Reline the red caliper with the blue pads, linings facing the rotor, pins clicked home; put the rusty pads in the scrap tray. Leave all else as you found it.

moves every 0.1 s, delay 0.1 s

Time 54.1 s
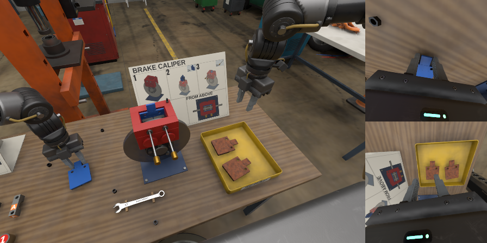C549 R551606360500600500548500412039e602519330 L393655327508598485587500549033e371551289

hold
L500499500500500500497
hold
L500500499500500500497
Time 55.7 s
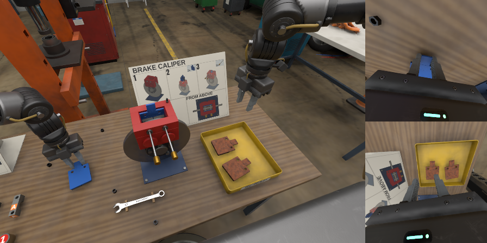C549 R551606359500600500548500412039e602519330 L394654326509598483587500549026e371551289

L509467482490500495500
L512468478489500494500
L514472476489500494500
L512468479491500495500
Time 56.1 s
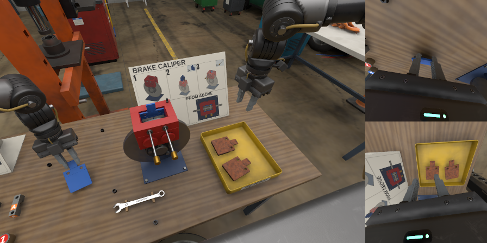C549 R551606360500600500548500412039e602519330 L397642320516595472587500549026e370544288

L508463485492501496500
L504464492494501497500e505476499
L502470497496500498500e507476500
L501481500e507482501
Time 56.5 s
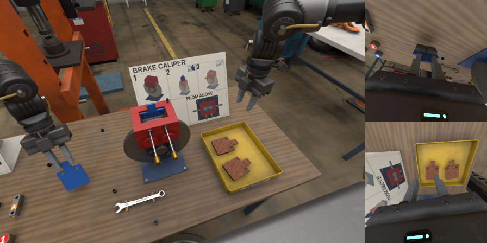C549 R551606360500600500548500412039e602519330 L400628313521590462588500548026e370537286

Le505489501
L499498500
hold
hold
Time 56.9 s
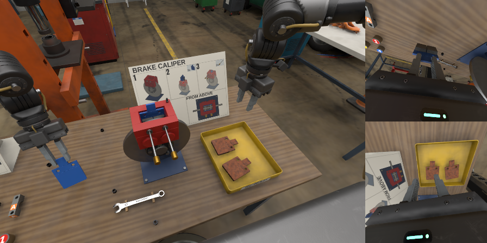C549 R551606359500600500548500412039e602519330 L401623313522589461587500549026e372531286

hold
L507487501500501500504
L514472502502501501500
L523455504504502502500
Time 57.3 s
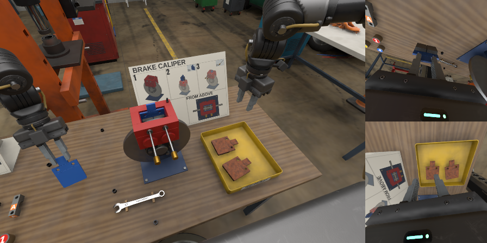C549 R552606359500600500548500412039e602519329 L402621314521590461588500548026e372530286

L528446505504502502500e516457494
L532441506505502502500e522452494
L534440507505502503500e524455493
L537442508506503503500e529455492
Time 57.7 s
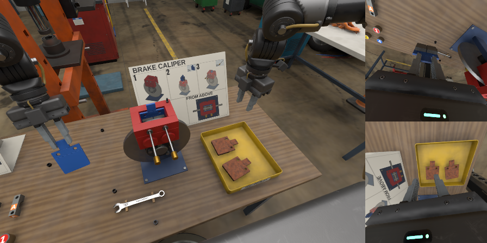C549 R551606360500600500548500412039e602519330 L412602316518592466589500546026e377515284

L539445508506503503500e533456492
L542448508507503504500e535461493
L545451509508503504500e537467494
L548454510509503504500e540470495
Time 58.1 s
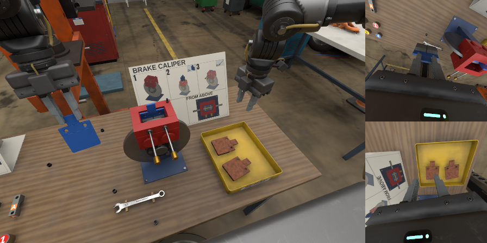C549 R551606360500600500548500412039e602519330 L430577320511596476591500542026e390498281

L551457511509504503500e547467492
L556463512510504504500e551471492
L559471512511504504500e552479496
L562482513511504504500e551489501
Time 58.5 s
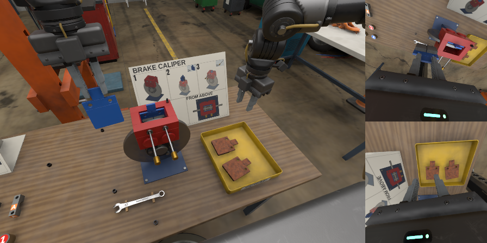C549 R551606359500600500548500412039e602519330 L448563323505599487593500538026e409485278

L560492513511504504500e549495504
L548500511509504503500e539500505
L533503507506503501500e526501504
L517502504503501500500
